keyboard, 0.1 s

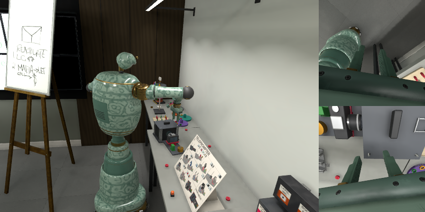R 174 715 1619, -1 100 0, -56 0 83, 48. L -374 722 1984, -1 100 -1, 77 1 64, 32. Base. Camera 919, 1 35 94, 100 -4 0

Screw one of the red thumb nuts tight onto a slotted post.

R> d20 f3 s8 q4
